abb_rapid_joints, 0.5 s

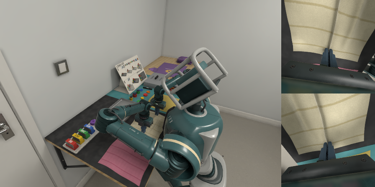R joints 119 72 -123 140 92 -80 -21, 293 -258 14, 1 0 -100, 100 -6 1, 3. L joints 106 5 -104 112 101 -73 8, 305 -46 14, 0 0 -100, -100 7 0, 2. Torso joints 250. Base. Camera 21 581 716, 38 -77 -51, -89 -46 2
T_ROB_R: MoveAbsJ [119.5,72.3,-122.8,140.5,91.7,-80.4,-20.9], vmax, fine, tool0;
T_ROB_R: g_MoveTo 2.6;
T_ROB_L: MoveAbsJ [106.2,5.4,-104.2,111.6,101.2,-72.6,8.3], vmax, fine, tool0;
T_ROB_L: g_MoveTo 2.1;
Set_torso [250.0];
Set_base [0.0,0.0,0.0];

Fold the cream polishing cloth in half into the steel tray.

T_ROB_R: MoveAbsJ [122.1,72.7,-120.2,140.6,95.8,-83.3,-21.2], vmax, fine, tool0;
T_ROB_R: g_MoveTo 5.3;
T_ROB_L: MoveAbsJ [108.1,6.1,-101.7,111.9,103.6,-74.7,7.9], vmax, fine, tool0;
T_ROB_L: g_MoveTo 0.5;
Set_base [0.1,-0.3,0.0];
